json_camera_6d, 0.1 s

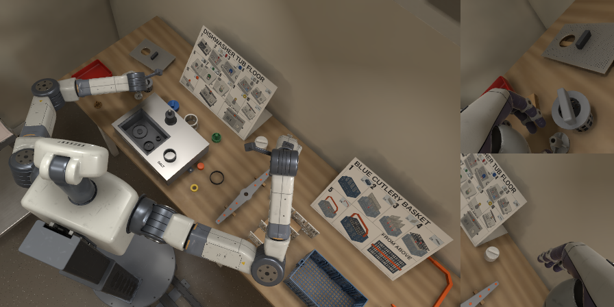R 152 12 1213, -8 41 91, 37 -83 41, 96, tips 15 -12 123, 21 106 124, 4 106 125, -13 107 122, -28 104 102. L -413 -282 1652, -7 41 91, 52 79 -32, 28, tips 15 -26 124, 24 -69 126, 6 -68 125, -10 -40 67, -22 -39 60. Base. Camera 1478, 8 -41 -91
{"right": {"position": [0.152, 0.012, 1.213], "rotation": [-0.925, -0.369, 0.090, 0.372, -0.832, 0.412], "gripper": 0.096, "thumb": [0.015, -0.012, 0.123], "index": [0.021, 0.106, 0.124], "middle": [0.004, 0.106, 0.125], "ring": [-0.013, 0.107, 0.122], "little": [-0.028, 0.104, 0.102]}, "left": {"position": [-0.413, -0.282, 1.652], "rotation": [0.849, -0.454, 0.271, 0.524, 0.791, -0.316], "gripper": 0.028, "thumb": [0.015, -0.026, 0.124], "index": [0.024, -0.069, 0.126], "middle": [0.006, -0.068, 0.125], "ring": [-0.010, -0.040, 0.067], "little": [-0.022, -0.039, 0.060]}, "base": [0.000, 0.000, 0.000]}

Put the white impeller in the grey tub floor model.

{"right": {"position": [0.151, 0.012, 1.213], "rotation": [-0.925, -0.370, 0.089, 0.372, -0.832, 0.411], "gripper": 0.096, "thumb": [0.015, -0.012, 0.123], "index": [0.021, 0.106, 0.124], "middle": [0.004, 0.106, 0.125], "ring": [-0.013, 0.107, 0.122], "little": [-0.028, 0.104, 0.102]}, "left": {"position": [-0.412, -0.275, 1.673], "rotation": [0.818, -0.497, 0.290, 0.571, 0.764, -0.300], "gripper": 0.028, "thumb": [0.015, -0.025, 0.124], "index": [0.024, -0.069, 0.125], "middle": [0.006, -0.068, 0.125], "ring": [-0.011, -0.040, 0.066], "little": [-0.021, -0.040, 0.060]}, "base": [0.000, 0.000, 0.000]}
